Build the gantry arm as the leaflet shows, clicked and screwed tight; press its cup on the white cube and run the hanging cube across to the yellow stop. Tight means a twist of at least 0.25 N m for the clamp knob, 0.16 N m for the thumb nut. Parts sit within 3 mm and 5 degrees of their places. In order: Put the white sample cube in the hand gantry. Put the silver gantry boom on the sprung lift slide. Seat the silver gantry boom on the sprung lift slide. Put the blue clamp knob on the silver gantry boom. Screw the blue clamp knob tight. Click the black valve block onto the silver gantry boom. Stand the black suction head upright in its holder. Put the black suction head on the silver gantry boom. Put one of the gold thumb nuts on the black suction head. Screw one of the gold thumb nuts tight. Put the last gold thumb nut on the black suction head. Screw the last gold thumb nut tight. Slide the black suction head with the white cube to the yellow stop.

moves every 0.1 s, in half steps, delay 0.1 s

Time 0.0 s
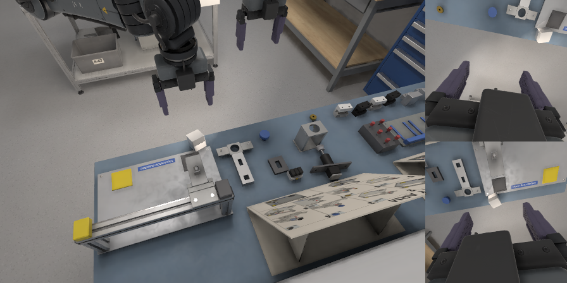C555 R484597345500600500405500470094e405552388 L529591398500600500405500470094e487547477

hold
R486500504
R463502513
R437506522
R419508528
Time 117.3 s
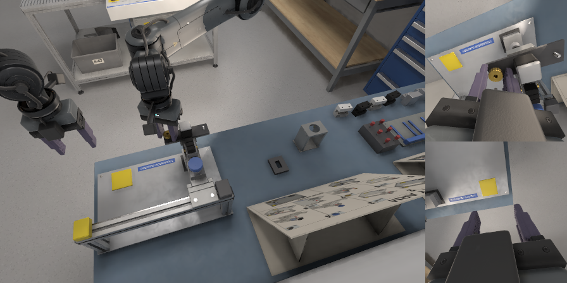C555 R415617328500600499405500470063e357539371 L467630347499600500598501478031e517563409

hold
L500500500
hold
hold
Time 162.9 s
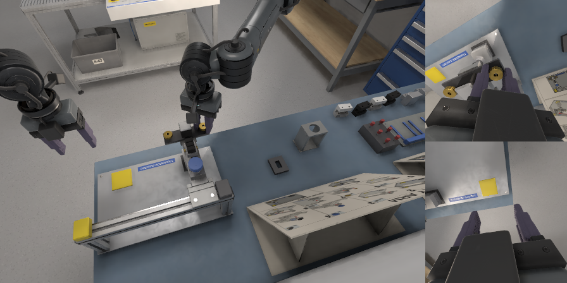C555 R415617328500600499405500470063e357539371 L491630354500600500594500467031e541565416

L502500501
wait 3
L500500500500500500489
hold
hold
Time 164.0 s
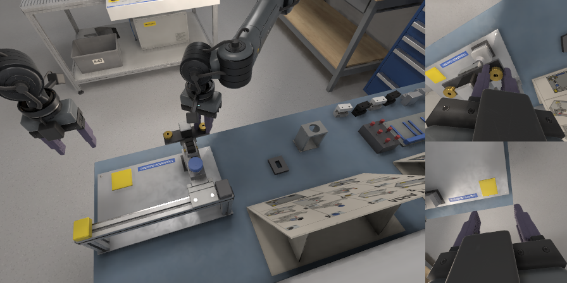C555 R415617328500600499405500470063e357539371 L491630354500600500594500466025e541565417

L501500498500544500500e497500500
L501500498500564500500e499498504
L502500501500570500500e502498504
L503500500498554499500
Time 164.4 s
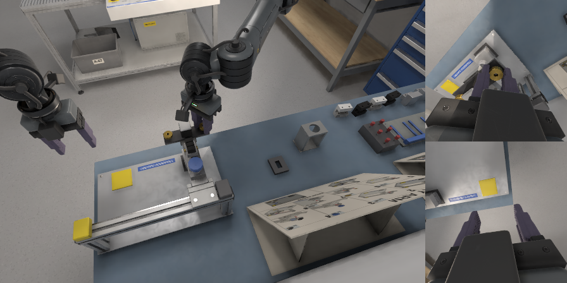C555 R415617328500600499405500470063e357539371 L491630354499600500573501432025e541565417

L501500498498526499500
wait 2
L501500498500502500510
L501500498500502500506
hold
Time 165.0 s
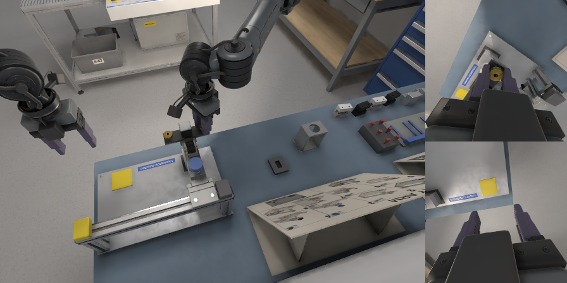C555 R415617328500600499405500470063e357539371 L491630354500600500565500424024e541565416

hold
hold
hold
hold
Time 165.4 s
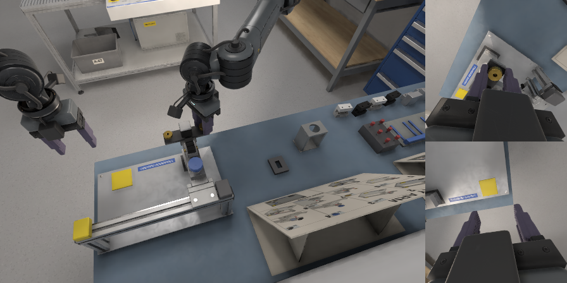C555 R415617328500600499405500470063e357539371 L491630354500600500565500424030e541565416

hold
hold
L502474501500494500500e459500539
L506454502500484500500e435498565
L521464510500458500500e461494562
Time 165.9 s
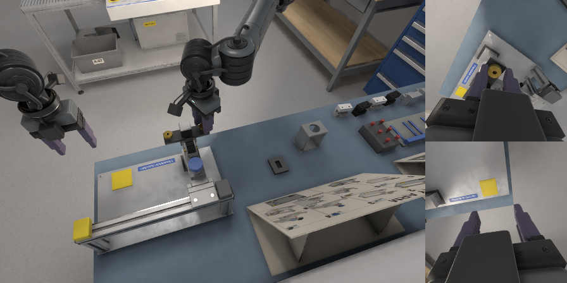C555 R415617328500600500405500470063e357539371 L492624355499600500572501430030e534565423

L538482511501432498500e501492548
L547492513501422498500e518492544
L542494515498420499500e521492541
L542494515498420499500e519492540
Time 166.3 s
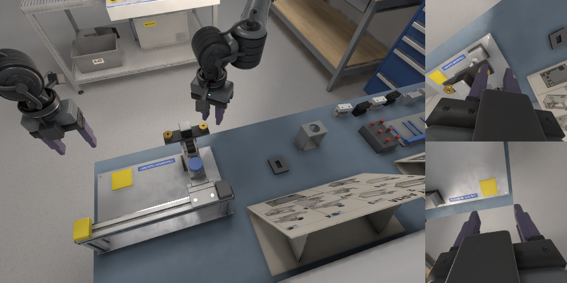C555 R415617328500600499405500470063e357539371 L502622358500600500598500483030e535563433

L542494515500420500500
L541494513500420500500
L541494513500420500500
L542494515500420500500
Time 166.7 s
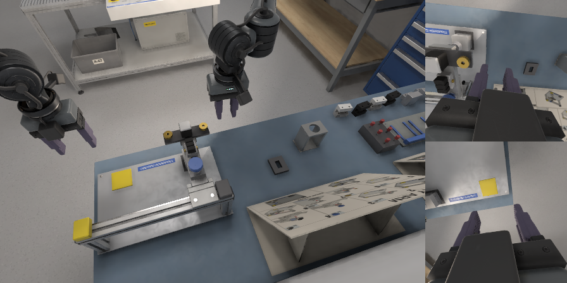C555 R415617328500600499405500470063e357539371 L511621361499600500590501543030e537561442

L542494515500420500500
L541494513498422499500
L541494513500422497500
L542494515501420498500
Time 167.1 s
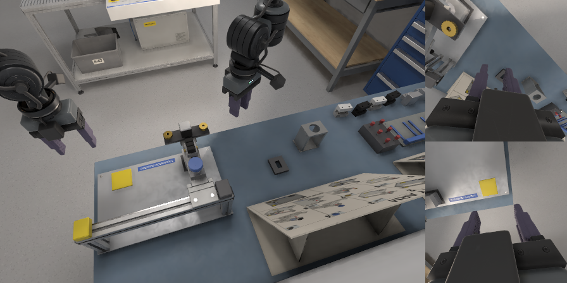C555 R415617328500600499405500470063e357539371 L519619363500600500556500583030e539558449

L542494515500420500500
L540494515500420500500
L541494513500420500500
L542494512500420500500
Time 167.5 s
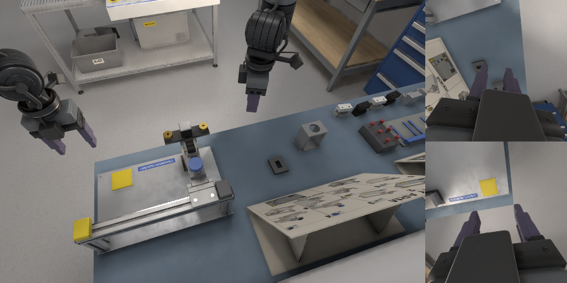C555 R415617328500600499405500470063e357539371 L530618367499600500489500599030e535555456

L542494515501422498500
L542494515501422498500
L541494513498424499500
L531496510498440499500
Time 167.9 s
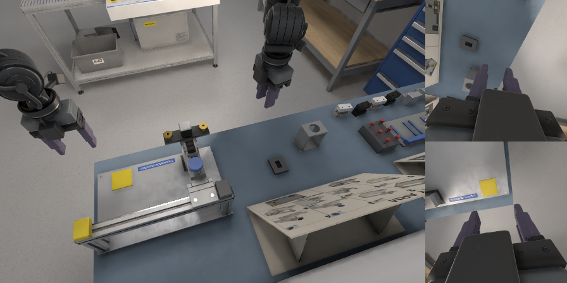C555 R415617328500600499405500470063e357539371 L538617370499600499441500581030e531552460

L522496508501460498500
L513498503501478498500
hold
L499500502
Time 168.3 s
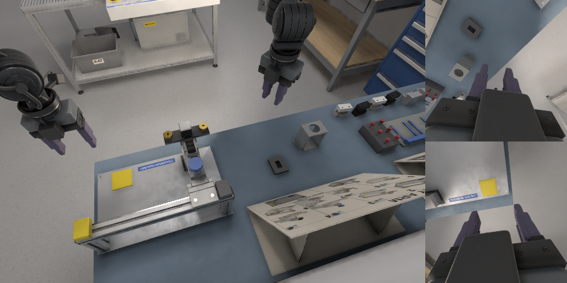C555 R415617328500600499405500470063e357539371 L541616371500600500426500567030e530552460

hold
hold
R506502500
R518504497497498497500
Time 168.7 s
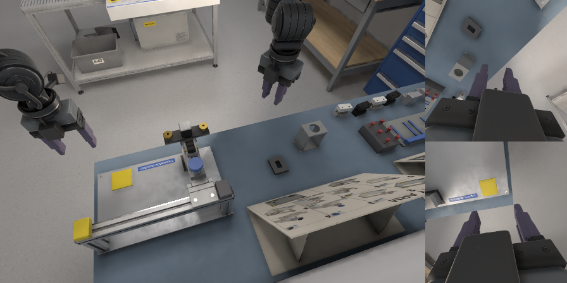C555 R416617328500600499405500470063e357539371 L540616371500600500426500567030e530552460

R538508495492498494500
R555512494490498494500e515518510
R570514494485496493500e522520511
R583512491484496491500e530528517 L501500498
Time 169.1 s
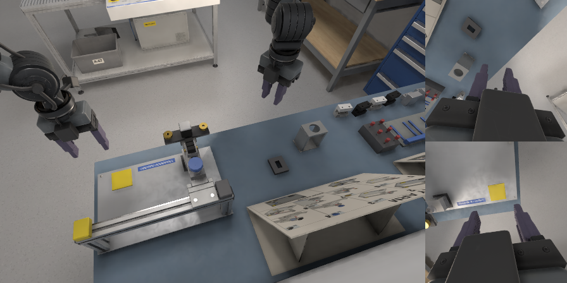C555 R427619326504600492405502468063e361543373 L541616371500600500426500567030e531552460

R591508498484500494500e539534522
R597502500485502496500e543534523
R596496507487502497500e546532526
R591492516492502501500e548532524
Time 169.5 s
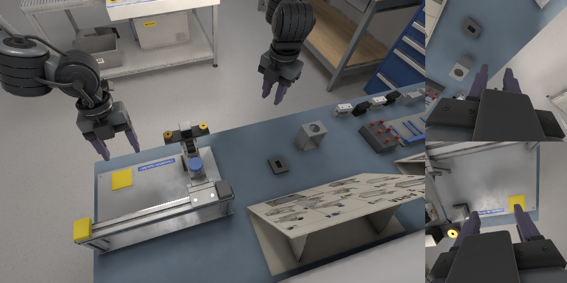C555 R447620326508598481405501468063e371551378 L541616371500600500426500567030e531552460

R586486525495504503500e552530522
R581482534502504504500e551528520
R571480544506504505500e553526518
R564478548510504506500e549522513
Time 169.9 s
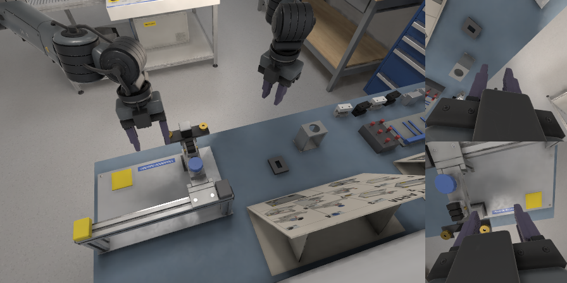C555 R467616335503599483404498471063e384558384 L541616371500600500426500567030e531552460

R556476552515502504500e548518514
R549476557516500503500e544514516
R540478552516498503500e538512511
R532480543514498502500e532508509
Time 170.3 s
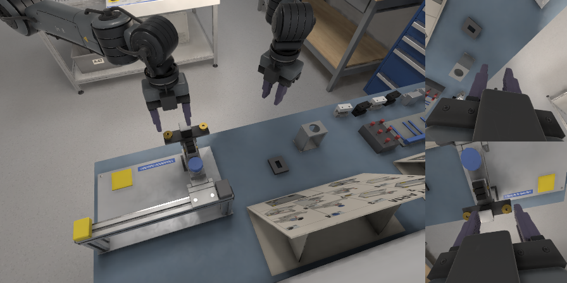C555 R477611347500600495404499470063e393561387 L541616371500600500426500567030e531552460

R523486532510500501500e523506506
R513492519507500501500e515504504
R505496507
hold
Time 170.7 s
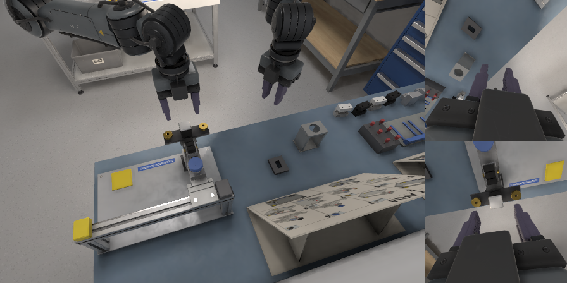C555 R479609350500600500405500470063e397562388 L541616371500600500426500567030e530552460

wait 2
R500500500
R499508502500500500486
R499530502
R499550502500498500500
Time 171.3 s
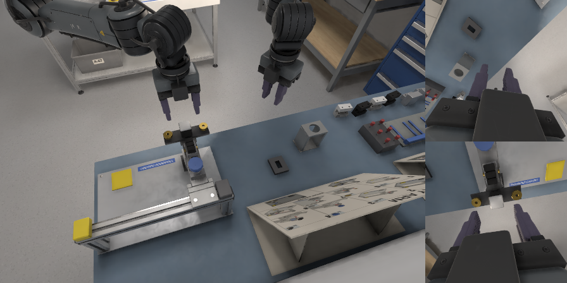C555 R479612350500600500405500470063e397562388 L541616371500600500426500567030e530552460

R499560502
R497558500
R498550499
R500536500
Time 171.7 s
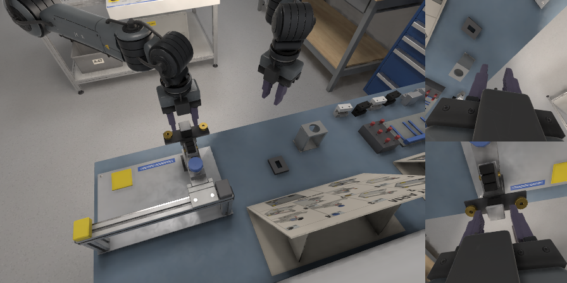C555 R479625351500600500405500469049e396562388 L541616371500600500426500567030e531552460

R502518501
hold
hold
R500498500500500500476
R500500500
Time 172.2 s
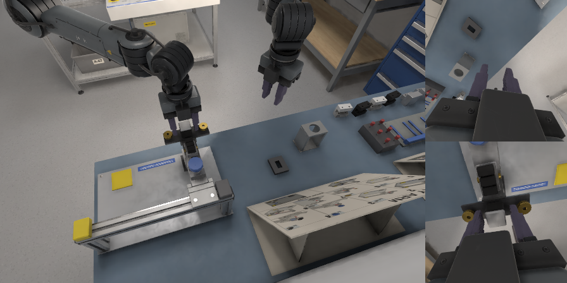C555 R479627351500600500405500469049e396562387 L541616371500600500426500567030e530552460

hold
hold
hold
hold
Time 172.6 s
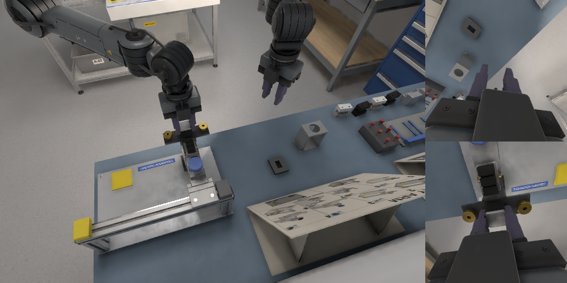C555 R479627351500600500405500469032e397562387 L541616371500600500426500567030e530552460

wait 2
R500512500500500500490
R500524500
R498532499
R498530499
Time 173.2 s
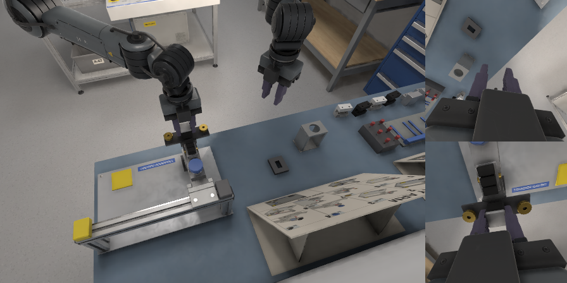C555 R479631351500600500405500470032e397562387 L541616371500600500426500567030e530552460

R498526499
R498522499
hold
R498510499
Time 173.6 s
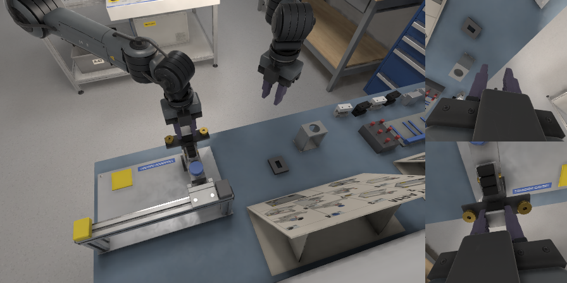C555 R479633351500600500405500470032e397562387 L541616371500600500426500567030e530552460

R498498499
R498484499
R498474499
R498472499
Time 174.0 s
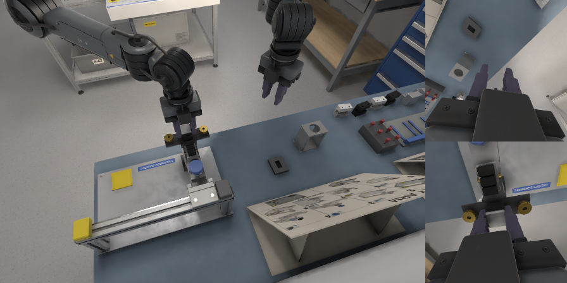C555 R479628351500600500405500470032e397562387 L541616371500600500426500567030e530552460

R498484499
hold
hold
R474498491
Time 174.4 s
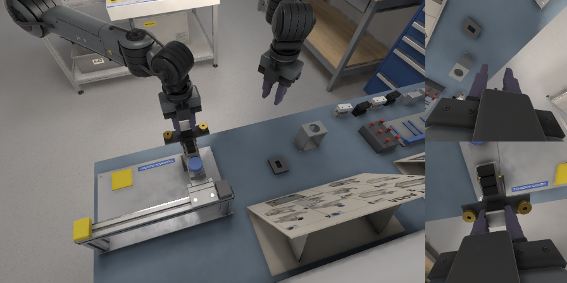C555 R479627351500600500405500470032e397562387 L541616371500600500426500567030e530552460

R449498483
R427498475
R423498474
R423498474
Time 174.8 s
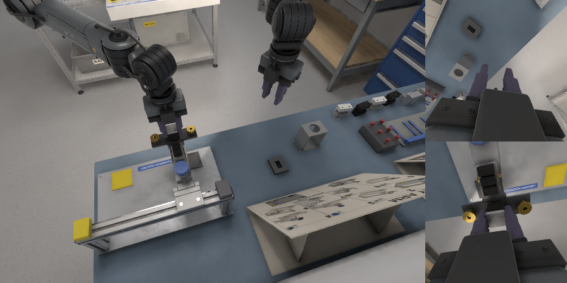C555 R466627347500600500405500469032e391559396 L541616371500600500426500567030e530552460

R424498473
R422498471
R422498471
R422498471
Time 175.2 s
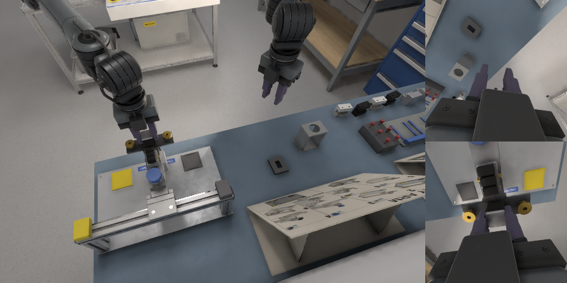C555 R449627341501600500405500469032e392555410 L541616371500600500426500567030e530552460

R424498473
R424498473
R424498473
R431498473
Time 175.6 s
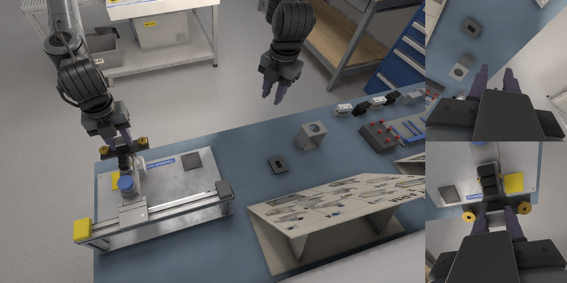C555 R431627335501600500405500469032e405553420 L541616371500600500426500567030e530552460

R443498478
R459498484
R473498488
R481498492
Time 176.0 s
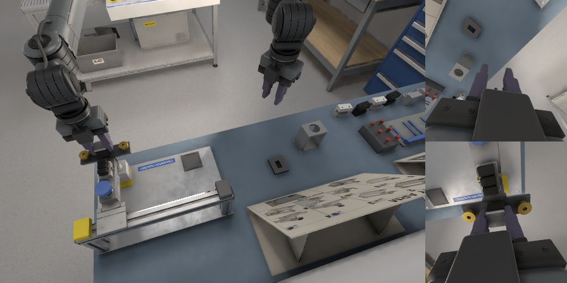C555 R423627333500600500405500469032e414554420 L541616371500600500426500567030e530552460

R485498493
R491498495
hold
hold
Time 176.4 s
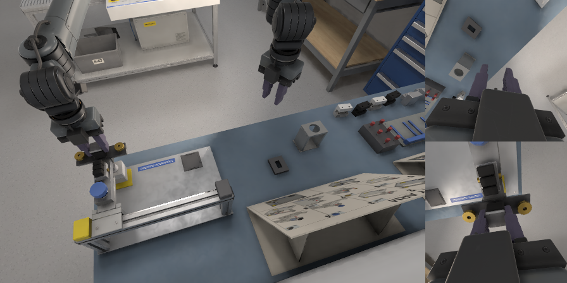C555 R422627333500600500405500470032e416554420 L541616371500600500426500567030e530552460

hold
R498498496500500500518
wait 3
R503502503
hold
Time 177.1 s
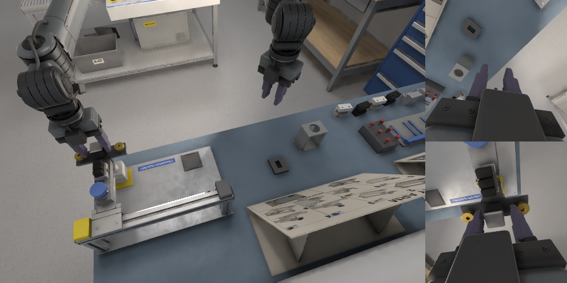C555 R421627332500600500405500470050e416554420 L541616371500600500426500567030e530552460

hold
hold
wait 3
Re496496507
R500492500e495494509
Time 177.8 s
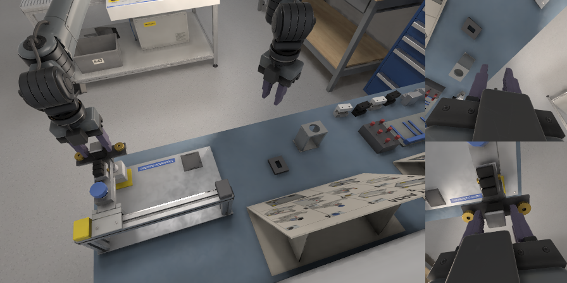C555 R421627332500600500405500470050e416554420 L541616371500600500426500567030e530552460

R500472500e494492510
R502452504e491494511
R502438501e489496509
R497436500e491496505
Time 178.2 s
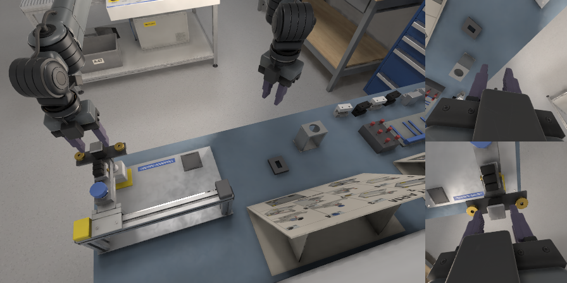C555 R422616332500600500405500469050e415553422 L541616371500600500426500567030e530552460

R498448499e496498502
R501466498e499500502
R500482500
hold
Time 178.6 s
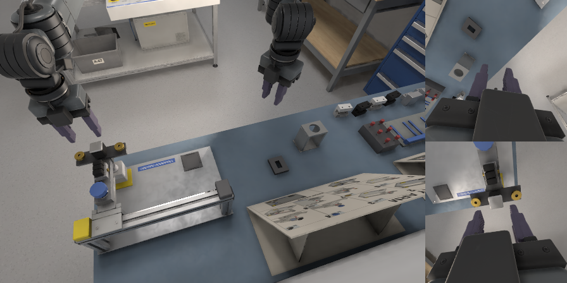C555 R422609332500600500405500470050e414552423 L541616371500600500426500567030e530552460

hold
hold
hold
hold
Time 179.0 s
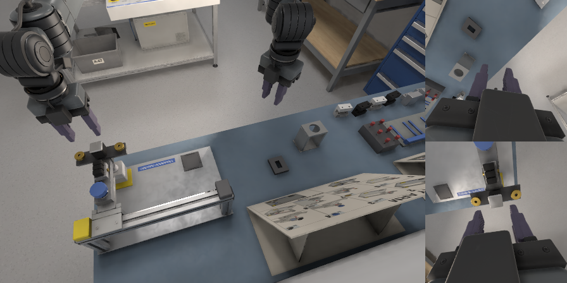C555 R422609332500600500405500470050e414552423 L541616371500600500426500567030e530552460

hold
hold
hold
hold
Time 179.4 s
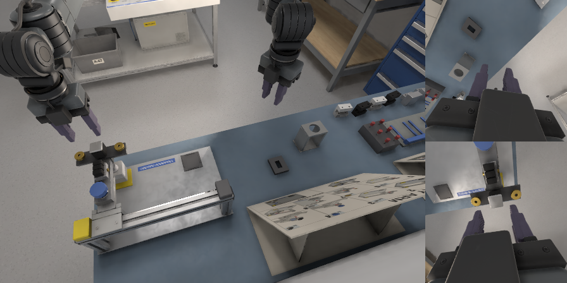C555 R422609332500600500405500470050e414552423 L541616371500600500426500567030e530552460

done
